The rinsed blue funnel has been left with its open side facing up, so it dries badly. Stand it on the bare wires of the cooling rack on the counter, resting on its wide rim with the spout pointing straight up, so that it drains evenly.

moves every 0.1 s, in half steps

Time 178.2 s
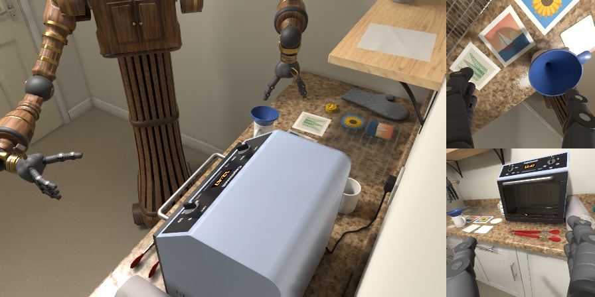C542 R375697448598507482482505402126t500425645i523574647m500574647r477574647e325682543 L554698553500600500402500479126t500576645i523426647m500426647r477426647e556621637

Lt500499500i500501500m500501500r500501500
L498504501499500503500t500491500i500509500m500509500r500509500
L496510500498500505500t500488500i500512500m500512500r500512500
L494514500498498507500t500489500i500511500m500511500r500511500
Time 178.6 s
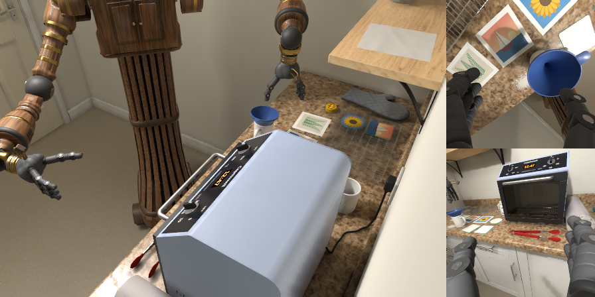C542 R375697448598507482482505402126t500425645i523574647m500574647r477574647e325682543 L553700553497600499402497479112t500566645i523436647m500436647r477436647e556621637

L492516501497498510500t500492500i500511500m500511500r500511500
R501498502 L491518499498498511500t500493500i500511500m500511500r500511500e495530508
L491520499497498514500t500494500i500511500m500511500r500511500e494550507
L490522497495498515500t500494500i500511500m500511500r500511500e494552507
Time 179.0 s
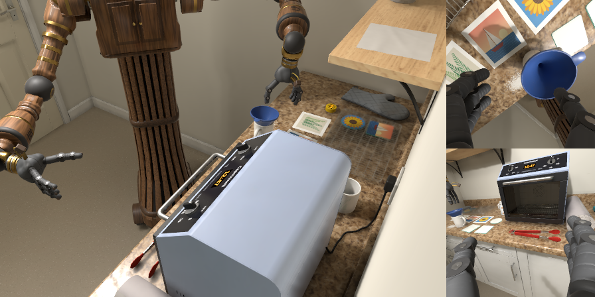C542 R375697448598507482482505402126t500425645i523574647m500574647r477574647e325682543 L551704553488599497403487477091t500558646i523450647m500450647r477450647e555628639

L492522497497498514500t500493499i500511500m500511500r500511500e489548506
L496522495496500517500t500492499i500511500m500511500r500511500
L500522496494500519500t500491500i500512500m500512500r500512500
L505518496494498517500t500490500i500512500m500512500r500512500
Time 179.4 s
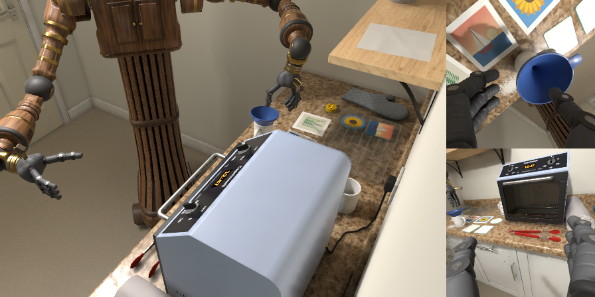C542 R375697448598507482482505402126t500425645i523574647m500574647r477574647e325682543 L550709552475597493406474477069t500550645i523463647m500463647r477463647e553638640

L506516498494498517500t500489500i500512500m500512500r500512500
L509512501494500517500t500490500i500510500m500510500r500510500
L510510505492500518500t500490500i500506500m500506500r500506500
L510510505491500516500t500488500i500504500m500504500r500504500
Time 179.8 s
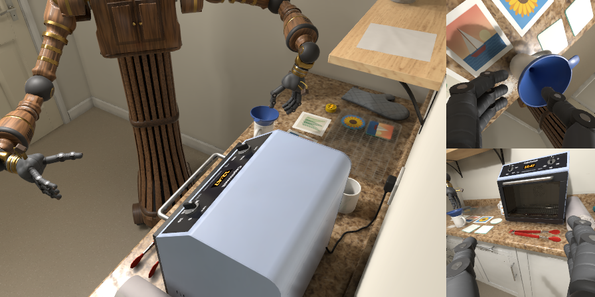C542 R375697448598507482482505402126t500425645i523574647m500574647r477574647e325682543 L552712552462592488411460479046t500538645i523474647m500474647r477474647e553640640

L508508505493500515500t500488500
L508504505493500515500t500499499
L508502505493500515500t500491497i500506498m500506498r500506498
L507502506494502513500t500495500i500500499m500500499r500500499
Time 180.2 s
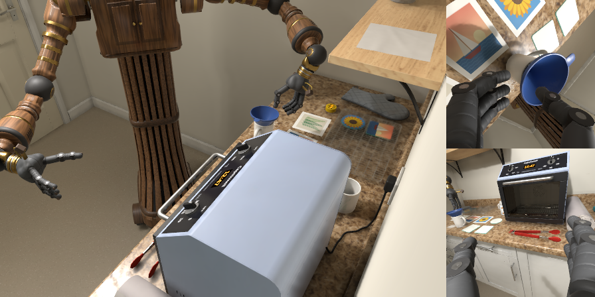C542 R375697448598507482482505402126t500425645i523574647m500574647r477574647e325682543 L553713553452586483416449481034t500529644i523478646m500478646r477478646e552641641

L504502505496502512500t500491498i500503499m500503499r500503499
L503500503495502510500t500484495i500506498m500506498r500506498
L501500502497504510500t500500501i500498501m500498501r500498501
L499500503498504507500t500504502
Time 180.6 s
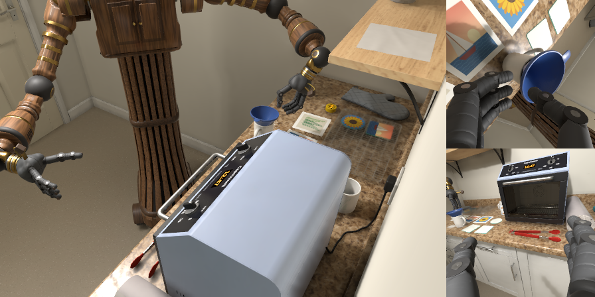C542 R375697448598507482482505402126t500425645i523574647m500574647r477574647e325682543 L554713554445581482420442485024t500521643i523479646m500479646r477479646e551646640

L496502500498504505500
hold
hold
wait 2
L489512498499500498500t500495500i500505500m500505500r500505500
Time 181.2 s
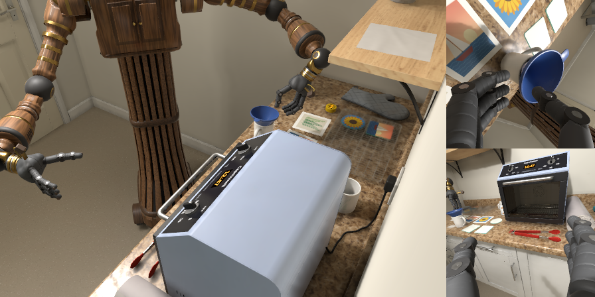C542 R375697448598507482482505402126t500425645i523574647m500574647r477574647e325682543 L553713553443580482420441486032t500526645i523476647m500476647r477476647e550648640

L478526498499500496500
L473532497i500505500m500505500r500505500
L477530496499500498500t500495500i500505500m500505500r500505500
L481524494t500495500i500505500m500505500r500505500
